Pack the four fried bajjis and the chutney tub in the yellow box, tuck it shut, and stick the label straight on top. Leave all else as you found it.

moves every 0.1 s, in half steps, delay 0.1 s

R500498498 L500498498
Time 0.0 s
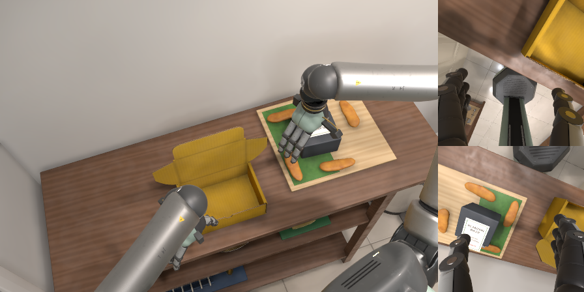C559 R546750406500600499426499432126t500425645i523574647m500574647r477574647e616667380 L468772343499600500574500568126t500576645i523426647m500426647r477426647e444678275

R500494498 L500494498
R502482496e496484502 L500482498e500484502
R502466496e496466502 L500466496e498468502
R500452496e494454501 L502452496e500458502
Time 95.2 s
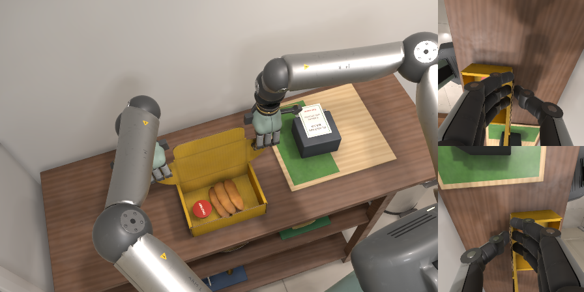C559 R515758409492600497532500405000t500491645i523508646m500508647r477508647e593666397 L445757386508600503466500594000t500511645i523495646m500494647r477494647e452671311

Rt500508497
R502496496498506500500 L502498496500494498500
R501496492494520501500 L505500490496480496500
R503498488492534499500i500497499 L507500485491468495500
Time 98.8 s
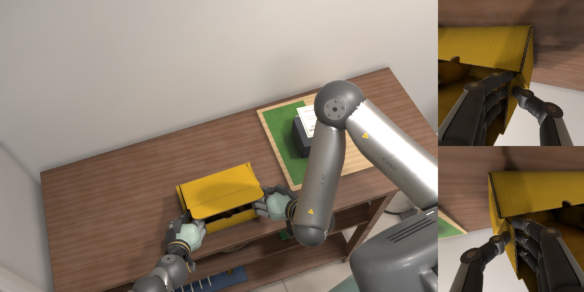C559 R514779378444561557421481442000t500492644i523509647m500508647r477506646e552677379 L465778363510560579402519498000t500510644i523494647m500494647r477495646e428709240

R501468514479492488500 L497466510474506496500
R499476508485490489500t500506498r500498499 L497476506480506498500
L496486500r500503499
R498496498
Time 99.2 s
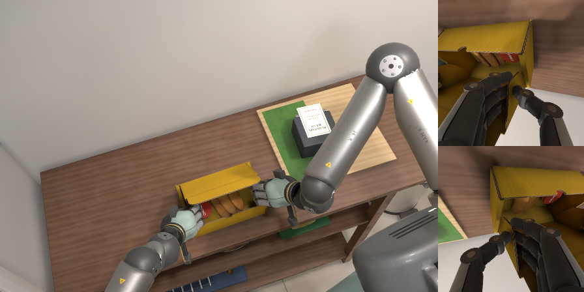C559 R514773381447571546422479442000t500491645i523509646m500507647r477506647e577667392 L464773365513571569402521498000t500510644i523493647m500494647r477496646e426703246

L502496498498500500500
Lt500493498i500506497m500505498r500502499
L504498502t500493497m500506498r500503499
Lt500492497
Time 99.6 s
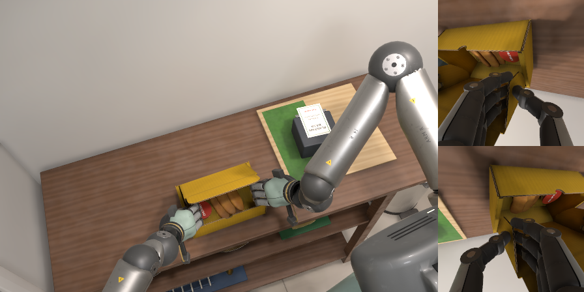C559 R513773381447572545422479441000t500491645i523509646m500507647r477506646e579666393 L464773364513572568402521497000t500510645i523493647m500494647r477496646e426702247

hold
R502500500t500505498i500496498m500495498r500499499 Lt500495498i500504498m500504498r500501499
R502500500498500498500t500501500i500499500m500499500r500499500 Lt500499500i500501500m500501500r500500499
R502498500t500499500i500501500m500501500r500501500 L502496500498500500500t500501500i500499500m500499500r500499500
R502496502498500498500 L502494502496500498500
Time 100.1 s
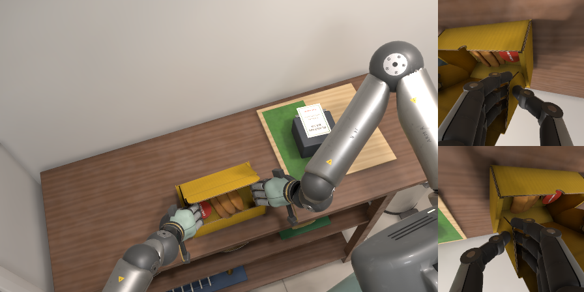C559 R513773381447572545422479442000t500491645i523509647m500508647r477506646e580666393 L464773364513572568402521497000t500511645i523493647m500493647r477496646e426702247

Rt500499500i500501500m500501500r500502500 Lt500501499i500499499m500499499r500499500
R502498502498500500500t500499500i500501500m500501500 L502496502t500501500m500499500r500498500
R502496502498500500500t500496500i500504500m500504500r500504500 L502496502498500500500t500504500i500496500m500496500r500496500
Rt500492500i500507500m500508500r500508500 Lt500508500i500491500m500491500r500490500
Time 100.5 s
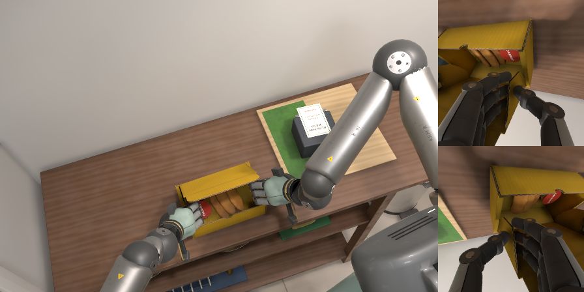C559 R513773381448573544421479442002t500489645i523510647m500509647r477508646e581666394 L464772365514573567402522497003t500512645i523492647m500492647r477495646e426702248

R502496500498498498500t500487499i500510500m500510499r500511500 L504496502498500500500t500512500i500490500m500490500r500489501
R500496500t500484499i500512500m500511500r500513501 L502496500498500498500t500511500i500493500r500491501
R502494498498500500500i500512500m500512500r500513501 L502494498t500506500m500496500
R507488487t500489500i500512500m500512500r500512500 L505488488498500500500t500501500r500497500
